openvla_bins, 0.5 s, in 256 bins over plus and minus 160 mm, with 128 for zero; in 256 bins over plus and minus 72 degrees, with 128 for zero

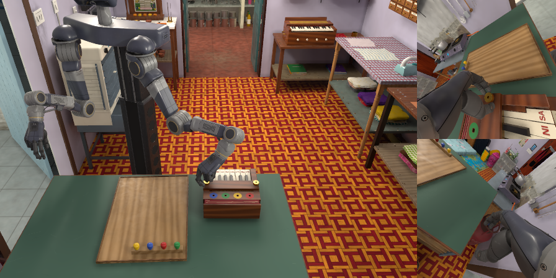R -735 55 1504, 0 83 56, 11 56 -82, 64, tips 15 7 125, 24 86 125, 6 86 125, -10 40 66, -22 39 59. L -7 177 1422, -1 82 57, 88 -26 39, 26, tips 16 -27 124, 24 -67 126, 6 -68 125, -10 -43 56, -22 -42 51. Base. Camera 1890, 0 -83 -56

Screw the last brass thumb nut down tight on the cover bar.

128 128 128 128 128 128 170 128 128 128 128 128 128 128 128 128 128 128 128 128 128 128 127 128 128 129 48 73 74 127 129 128 128 128 128 128 128 128 128 130 135 128 129 131 128 128 128
